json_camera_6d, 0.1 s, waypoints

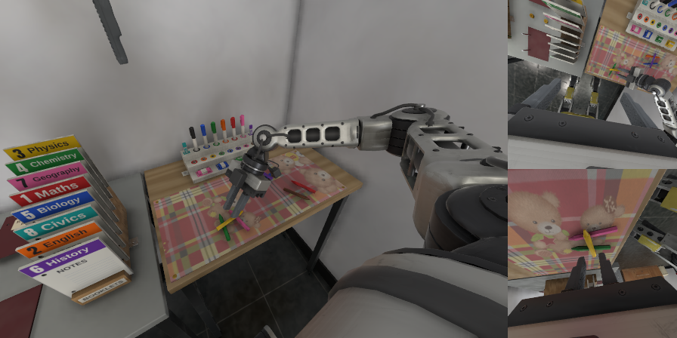R -59 108 500, -44 87 22, 67 48 -57, 25. L -220 -125 209, 0 77 64, 81 -37 45, 110. Base. Head -36 40. Camera 459, 0 -77 -64
{"right": {"position": [-0.059, 0.108, 0.500], "rotation": [0.604, 0.103, 0.790, 0.666, 0.480, -0.571], "gripper": 0.025}, "left": {"position": [-0.220, -0.125, 0.209], "rotation": [-0.582, -0.523, 0.622, 0.813, -0.374, 0.446], "gripper": 0.110}, "base": [0.000, 0.000, 0.000], "head": [-0.621, 0.698]}

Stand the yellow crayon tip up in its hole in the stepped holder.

{"right": {"position": [-0.060, 0.110, 0.503], "rotation": [0.604, 0.101, 0.791, 0.666, 0.481, -0.570], "gripper": 0.025}, "left": {"position": [-0.220, -0.124, 0.210], "rotation": [-0.582, -0.523, 0.622, 0.813, -0.374, 0.446], "gripper": 0.110}, "base": [-0.001, 0.000, 0.000], "head": [-0.622, 0.696]}
